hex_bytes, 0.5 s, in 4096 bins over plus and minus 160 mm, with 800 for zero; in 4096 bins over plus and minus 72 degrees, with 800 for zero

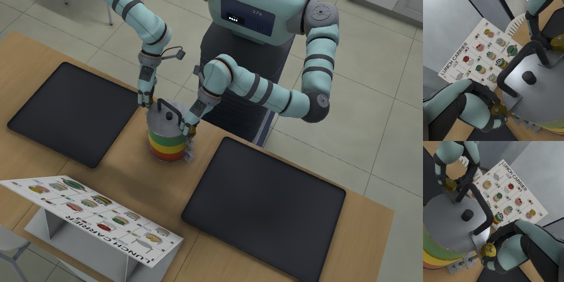R -111 942 671, 1 100 0, -34 0 -94, 20, tips 11 25 104, 20 57 105, 6 57 105. L 19 941 572, 1 100 0, 62 -1 78, 19, tips 15 -24 104, 20 -57 105, 5 -56 105. Base. Camera 1125, 7 87 49, 100 -8 0

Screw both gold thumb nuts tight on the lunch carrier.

8068018017F97FDCA5C627E374F8388108678168048558177EF7F9800805808C70C518058BA83680F7838137FB7A0821800800800
